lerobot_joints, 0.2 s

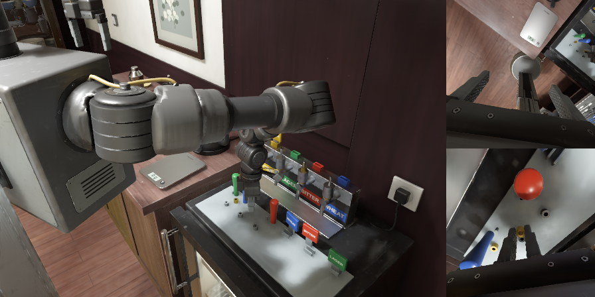R joints 81 34 -120 97 -55 -12 31, 475 -277 57, 1 1 -100, -87 -50 -1, 15. L joints 169 15 -144 122 -33 54 -172, 384 186 559, 0 0 -100, 0 -100 0, 110. Torso joints 940. Base. Camera -229 -616 766, 72 45 -53, 50 -86 -4
{"right_j1.pos": 80.8, "right_j2.pos": 34.4, "right_j3.pos": -120.3, "right_j4.pos": 96.9, "right_j5.pos": -54.9, "right_j6.pos": -11.7, "right_j7.pos": 31.1, "right_grip.pos": 14, "left_j1.pos": 169.2, "left_j2.pos": 15.2, "left_j3.pos": -143.6, "left_j4.pos": 121.8, "left_j5.pos": -32.5, "left_j6.pos": 53.8, "left_j7.pos": -172.2, "left_grip.pos": 100, "t1.pos": 939.9, "forward.pos": 0.0, "left.pos": 0.0, "turn_left.pos": 0.0}

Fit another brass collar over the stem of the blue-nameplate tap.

{"right_j1.pos": 87.8, "right_j2.pos": 38.7, "right_j3.pos": -121.4, "right_j4.pos": 100.6, "right_j5.pos": -57.5, "right_j6.pos": -7.3, "right_j7.pos": 30.3, "right_grip.pos": 11, "left_j1.pos": 169.1, "left_j2.pos": 15.2, "left_j3.pos": -143.6, "left_j4.pos": 122.0, "left_j5.pos": -32.5, "left_j6.pos": 53.6, "left_j7.pos": -172.1, "left_grip.pos": 100, "t1.pos": 941.4, "forward.pos": 0.0, "left.pos": 0.0, "turn_left.pos": 0.0}
